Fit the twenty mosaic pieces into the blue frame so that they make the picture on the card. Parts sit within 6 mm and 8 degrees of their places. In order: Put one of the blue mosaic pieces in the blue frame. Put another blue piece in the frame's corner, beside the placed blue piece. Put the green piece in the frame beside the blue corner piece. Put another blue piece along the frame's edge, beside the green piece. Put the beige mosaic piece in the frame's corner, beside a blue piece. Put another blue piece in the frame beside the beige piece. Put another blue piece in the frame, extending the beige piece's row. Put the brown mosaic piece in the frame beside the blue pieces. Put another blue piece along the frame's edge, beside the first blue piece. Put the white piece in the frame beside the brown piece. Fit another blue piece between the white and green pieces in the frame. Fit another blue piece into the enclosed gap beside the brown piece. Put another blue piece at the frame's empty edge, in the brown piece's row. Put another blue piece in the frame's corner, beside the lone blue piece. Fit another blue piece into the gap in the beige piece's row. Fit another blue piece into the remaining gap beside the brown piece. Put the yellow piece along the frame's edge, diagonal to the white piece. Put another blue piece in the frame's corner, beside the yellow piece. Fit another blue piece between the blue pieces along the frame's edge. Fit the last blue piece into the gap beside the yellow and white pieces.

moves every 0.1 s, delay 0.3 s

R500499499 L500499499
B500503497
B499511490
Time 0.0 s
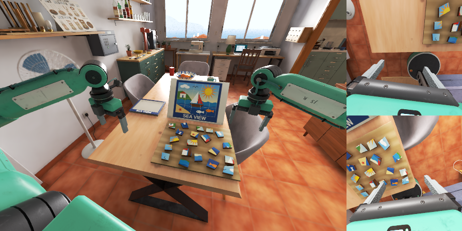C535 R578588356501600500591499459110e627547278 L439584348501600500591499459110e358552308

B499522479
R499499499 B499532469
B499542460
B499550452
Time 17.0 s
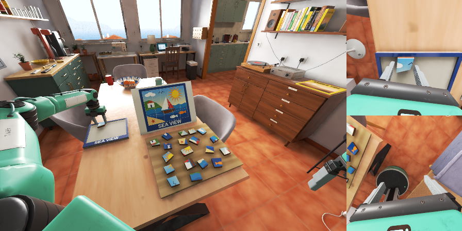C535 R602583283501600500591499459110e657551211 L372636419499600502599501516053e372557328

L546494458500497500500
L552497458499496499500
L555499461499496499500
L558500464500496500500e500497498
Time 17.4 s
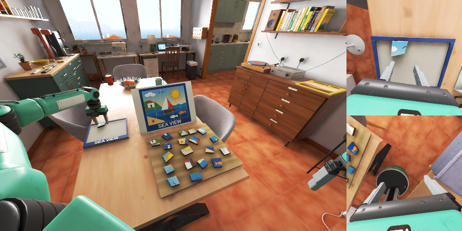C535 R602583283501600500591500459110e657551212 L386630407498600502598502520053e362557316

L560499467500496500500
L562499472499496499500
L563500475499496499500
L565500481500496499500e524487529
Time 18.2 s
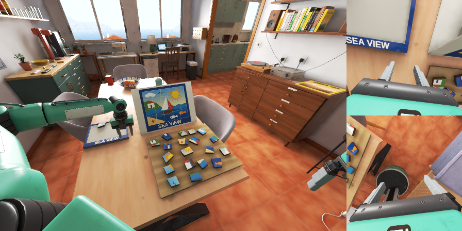C535 R602583284501600500591499459110e657551212 L433631382499600502595501531053e366555321

L568499501500496499500e553488538
L567499504500496499500e557489535
L566498506500496500500e560494532
L566500509500496499500e562497528
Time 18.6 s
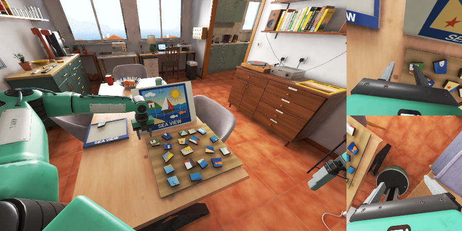C535 R602583283501600500591499459110e657551212 L465630379499600501593501538053e389548341

L565500513500496499500
L564501516500496499500
L564502517500496499500
L562503520501496499500
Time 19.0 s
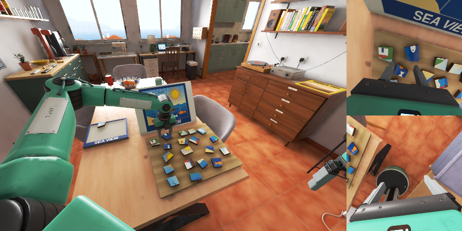C535 R602583283501600500591500459110e657551211 L494631383499600500590501543053e415546353

L561504522501496499500e567511506
L559504523500496499500e568512501
L555503523500497499500
L544503519501497499500
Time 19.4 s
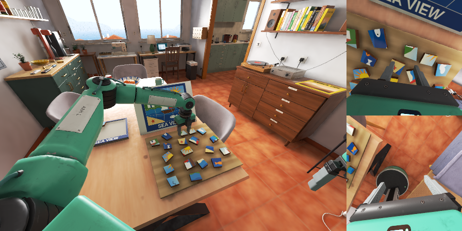C535 R602583283500600500591500459110e657551211 L518632390499600500588501548053e435549357

L532502515
L518500510501499499500
L506500506
L500499503
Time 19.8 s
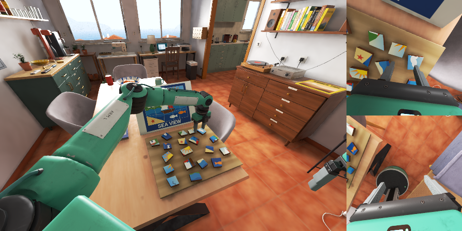C535 R602583283500600500591500459110e656551211 L543634400500600500585500553053e465556355

hold
hold
hold
hold
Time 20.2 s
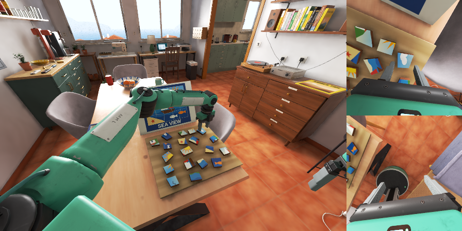C535 R602583283500600500591500459110e657551211 L547634402500600500584500554053e469557355

L497499500
L496500501
hold
hold
hold
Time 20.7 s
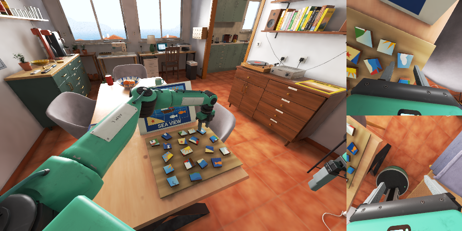C535 R602583283500600500591500459110e657551211 L546634402500600500584500554053e468557355

L499502498
L499506498
L499510499500499500500
L499512499
L499511499
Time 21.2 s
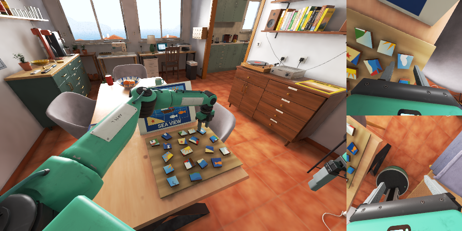C535 R602583283500600500591500459110e657551211 L546634403500600500584500554053e468557355

L499508499
L499504500
hold
hold
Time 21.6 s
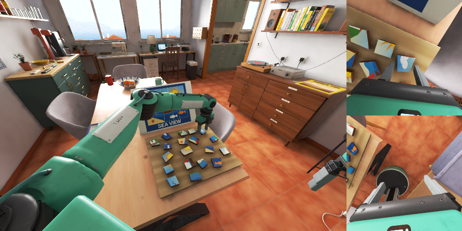C535 R602583283500600500591500459110e657551211 L546640402500600500584500554053e469560355

L499499499500500500476
hold
hold
hold
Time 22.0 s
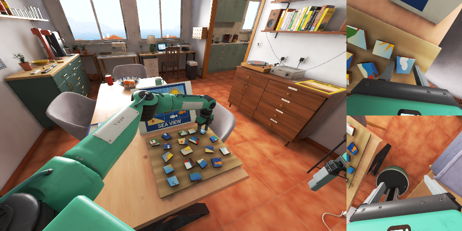C535 R602583283500600500591500459110e657551211 L547641402500600500584500554053e469561355

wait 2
L498494499
Re500500502 L498487499e502492499
L499480499
L498477498500501500500
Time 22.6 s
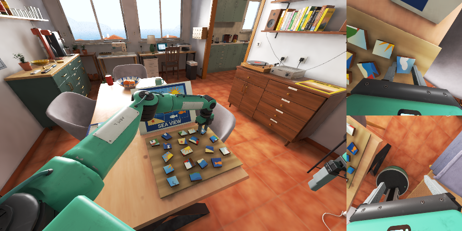C535 R602583283500600500591500459110e657551211 L546641402500600500584500554043e469561355

L491480495500503500500
L480484491500506500500
L463490485500510500500
L449494479500515500500e445486506
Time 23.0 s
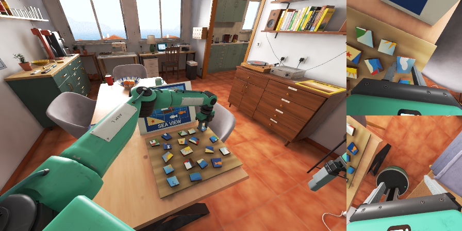C535 R602584283500600500591500459110e656551211 L545632401500600500585500553043e466555355

L440497476500518500500e439487503
L437498476500518501500e436491498
L435499478499518501500e437495494
L435499481499519501500e438498490
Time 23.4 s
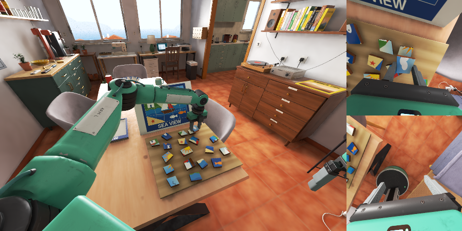C535 R602584283500600500591500459110e657551211 L529630395500600501593499538043e450551357

L434499484499519500500e439501486
L432500486499519501500e438501481
L433500488500519501500e443502478
L433499491500519501500e444503474
